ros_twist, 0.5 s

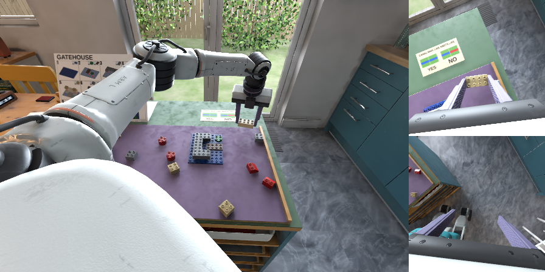R 361 -270 347, 0 0 -100, 0 -100 0, 128. L 652 384 72, 23 14 -96, 52 -85 0, 62. Base. Head 48 41. Camera 127 62 503, 51 56 -66, 74 -67 0

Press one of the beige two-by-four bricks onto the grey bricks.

right_twist: {linear: {x: 0.000, y: 0.000, z: 0.000}, angular: {x: 0.00, y: 0.00, z: 0.00}}
right_gripper: {position: 0.128}
left_twist: {linear: {x: -0.226, y: 0.037, z: 0.037}, angular: {x: -0.01, y: 0.00, z: -1.59}}
left_gripper: {position: 0.052}
cmd_vel: {linear: {x: 0.000, y: 0.000}, angular: {z: 0.000}}
head: {pan: 0.00, tilt: 0.00}
